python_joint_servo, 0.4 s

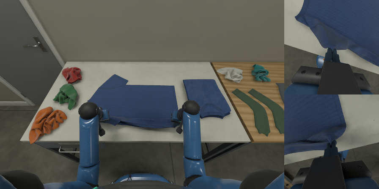R joints 2 0 118 8 -112 13, 438 -202 902, 10 12 -99, -20 -97 -14, 4. L joints 1 -3 131 1 -111 11, 438 217 961, 30 -1 -96, 19 -98 7, 5. Torso joints 705. Base. Head 0 52. Camera 105 0 1624, 62 0 -79, 0 -100 0
right.servo_j([0.038, 0.005, 2.052, 0.135, -1.961, 0.232])
right.gripper.move(0.004)
left.servo_j([0.010, -0.047, 2.289, 0.012, -1.942, 0.200])
left.gripper.move(0.005)
torso.move(0.705)
base.move(0.000, 0.000, 0.000)
head.move(-0.002, 0.907)

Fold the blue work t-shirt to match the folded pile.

right.servo_j([0.059, -0.072, 2.128, 0.162, -1.954, 0.321])
right.gripper.move(0.000)
left.servo_j([0.005, -0.212, 2.444, -0.005, -1.928, 0.393])
left.gripper.move(0.007)
